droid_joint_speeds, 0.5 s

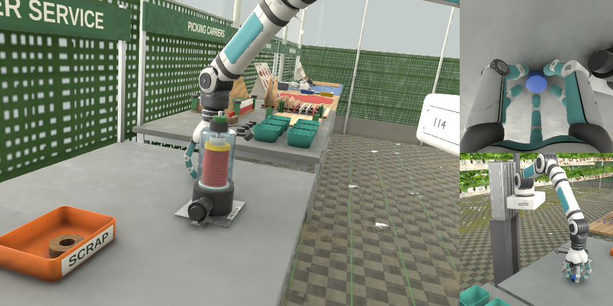R joints 51 64 72 0 44 -80, 470 -498 24, 0 0 -100, 87 50 0, 54, tips 0 -35 146, 33 -11 146, 21 29 146, -21 28 147, -33 -11 146. Torso joints 716. Base. Camera 545 454 353, -13 -96 -27, -99 11 9

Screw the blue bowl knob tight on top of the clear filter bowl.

[0.00, 0.03, -0.02, 0.00, 0.00, 0.04, 0.85, 0.000, 0.023, 0.000, -0.022, 0.008, 0.000, -0.015, -0.019, 0.000, 0.013, -0.015, -0.001, 0.023, 0.007, 0.000, 0.000, 0.000, 0.000, 0.000]
